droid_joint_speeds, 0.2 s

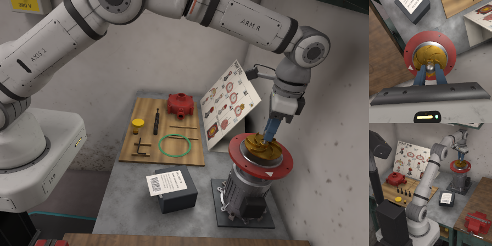R joints -4 45 61 0 75 -162, 733 47 301, 0 0 -100, 25 97 0, 22. Torso joints 476. Base. Camera 507 -429 637, 1 82 -58, 99 7 11

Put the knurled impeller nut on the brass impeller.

[0.01, 0.02, 0.02, 0.00, -0.04, -0.01, 1.00, 0.000, 0.000, 0.000, 0.00]
